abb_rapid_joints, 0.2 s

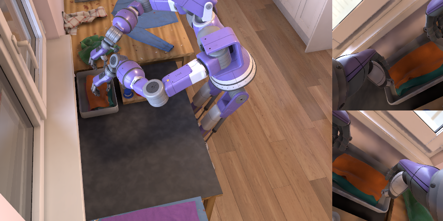R joints 89 49 -79 100 41 -63 60, 574 -197 107, 0 0 -100, 100 -2 0, 32, tips 15 23 124, 21 70 125, 4 70 125, -12 71 122. L joints 94 17 -87 87 36 -75 75, 578 -19 107, 0 0 -100, -100 2 0, 32, tips 15 -23 124, 21 -71 125, 4 -70 125, -12 -71 122. Torso joints 455. Base. Camera 513 1193 1392, -14 -61 -78, -97 22 -1
T_ROB_R: MoveAbsJ [88.6,49.4,-79.1,100.1,41.4,-63.4,59.8], vmax, fine, tool0;
T_ROB_R: g_MoveTo 32.2;
T_ROB_R: Set_thumb [15.3,23.3,124.3];
T_ROB_R: Set_index [20.7,70.5,125.1];
T_ROB_R: Set_middle [4.0,70.5,124.9];
T_ROB_R: Set_ring [-12.2,71.0,121.9];
T_ROB_L: MoveAbsJ [94.4,17.2,-86.7,87.1,36.4,-74.7,74.9], vmax, fine, tool0;
T_ROB_L: g_MoveTo 32.3;
T_ROB_L: Set_thumb [15.1,-23.1,124.4];
T_ROB_L: Set_index [20.7,-70.5,125.0];
T_ROB_L: Set_middle [3.9,-70.3,125.0];
T_ROB_L: Set_ring [-12.4,-70.9,121.8];
Set_torso [454.9];
Set_base [0.0,0.0,0.0];

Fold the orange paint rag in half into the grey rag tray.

T_ROB_R: MoveAbsJ [88.6,49.5,-79.1,100.2,41.6,-63.5,59.7], vmax, fine, tool0;
T_ROB_R: g_MoveTo 34.8;
T_ROB_R: Set_thumb [15.2,20.4,124.3];
T_ROB_R: Set_index [20.7,73.4,125.1];
T_ROB_R: Set_middle [4.0,73.4,124.9];
T_ROB_R: Set_ring [-12.3,74.1,121.8];
T_ROB_L: MoveAbsJ [94.4,17.3,-86.7,87.3,36.5,-74.9,75.0], vmax, fine, tool0;
T_ROB_L: g_MoveTo 35.0;
T_ROB_L: Set_thumb [15.0,-20.2,124.4];
T_ROB_L: Set_index [20.7,-73.5,125.0];
T_ROB_L: Set_middle [3.9,-73.3,125.0];
T_ROB_L: Set_ring [-12.4,-73.9,121.8];
Set_base [0.1,-0.1,0.0];
